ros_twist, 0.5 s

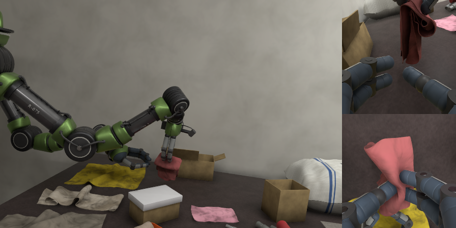R 651 -401 129, -9 7 -99, -70 -71 2, 1, tips 0 -10 145, 12 9 146, -12 9 146. L 612 -308 80, 74 -63 -23, -67 -67 -32, 10, tips 0 13 143, 12 -14 145, -12 -15 145. Camera 80 -1264 444, 55 83 -14, 84 -54 8

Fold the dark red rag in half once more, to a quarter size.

right_twist: {linear: {x: 0.000, y: 0.000, z: 0.000}, angular: {x: 0.00, y: 0.00, z: 0.00}}
right_gripper: {position: 0.000}
right_thumb: {thumb_x: 0.000, thumb_y: 0.000, thumb_z: 0.000}
right_index: {index_x: 0.000, index_y: 0.000, index_z: 0.000}
right_middle: {middle_x: 0.000, middle_y: 0.000, middle_z: 0.000}
left_twist: {linear: {x: 0.029, y: -0.025, z: -0.007}, angular: {x: 0.00, y: 0.00, z: 0.00}}
left_gripper: {position: 0.014}
left_thumb: {thumb_x: 0.000, thumb_y: -0.005, thumb_z: -0.003}
left_index: {index_x: 0.000, index_y: 0.003, index_z: 0.001}
left_middle: {middle_x: 0.000, middle_y: 0.002, middle_z: -0.002}
